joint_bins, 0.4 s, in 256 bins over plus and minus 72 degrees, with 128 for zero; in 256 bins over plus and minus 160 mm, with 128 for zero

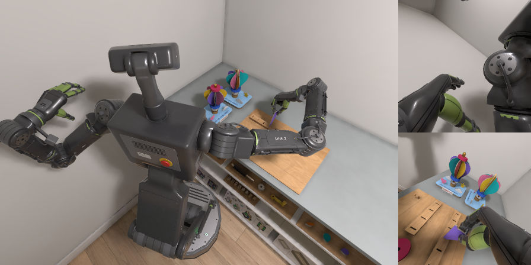R joints 60 65 -51 70 113 -88 -60, 463 -400 109, -17 9 -98, 42 91 1, 1, tips 15 38 125, 24 53 126, 7 54 125, -10 41 66, -22 39 60. L joints 138 138 -10 130 148 -110 7, 9 342 374, 69 14 -71, -73 17 -66, 96, tips 15 12 123, 21 -106 124, 4 -106 125, -13 -107 122, -28 -104 102. Torso joints 439. Base. Camera -345 -292 879, 57 23 -79, 33 -94 -4

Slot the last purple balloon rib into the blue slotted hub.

134 128 130 129 128 122 133 1 128 129 128 128 128 128 128 127 128 128 128 126 128 128 126 128 128 128 128 128 128 128 255 128 128 128 128 128 128 128 128 128 128 128 128 128 128 128 128 128 128 128
